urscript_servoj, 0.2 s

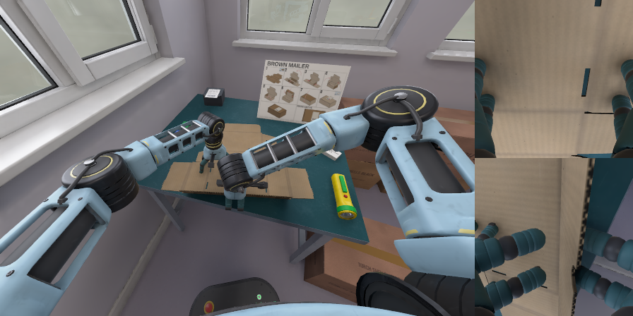R joints 103 24 -114 119 -109 73 112, 417 -53 47, 34 -6 -94, -92 20 -35, 22, tips 19 -14 109, 19 24 109, -19 23 109, -19 -15 109. L joints 80 1 -90 50 -97 83 127, 558 4 14, 0 0 -100, 22 98 0, 112, tips 19 66 131, 19 -66 132, -19 -66 131, -19 66 131. Torso joints 573. Base. Head -9 47. Camera 127 -12 533, 67 -11 -73, -16 -99 0
servoj([1.7949, 0.4146, -1.9979, 2.0815, -1.9103, 1.2762, 1.9536]) # right
rq_move(205) # right
set_thumb([0.019, -0.014, 0.109]) # right
set_index([0.019, 0.024, 0.109]) # right
set_middle([-0.019, 0.023, 0.109]) # right
set_ring([-0.019, -0.015, 0.109]) # right
servoj([1.3944, 0.0241, -1.5719, 0.8742, -1.7016, 1.4517, 2.2105]) # left
rq_move(0) # left
set_thumb([0.019, 0.066, 0.131]) # left
set_index([0.019, -0.066, 0.132]) # left
set_middle([-0.019, -0.066, 0.131]) # left
set_ring([-0.019, 0.066, 0.131]) # left
set_torso([0.573])
set_base([0.000, 0.000, 0.0000])
set_head([-0.1572, 0.8245])

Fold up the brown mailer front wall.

servoj([1.7841, 0.4004, -1.9918, 2.0694, -1.8856, 1.2834, 1.9547]) # right
rq_move(216) # right
set_thumb([0.019, -0.009, 0.109]) # right
set_ring([-0.019, -0.010, 0.109]) # right
servoj([1.4432, 0.0514, -1.5505, 0.9363, -1.6807, 1.5045, 2.2406]) # left
rq_move(26) # left
set_thumb([0.019, 0.059, 0.133]) # left
set_index([0.019, -0.058, 0.134]) # left
set_middle([-0.019, -0.059, 0.133]) # left
set_ring([-0.019, 0.058, 0.134]) # left
set_torso([0.572])
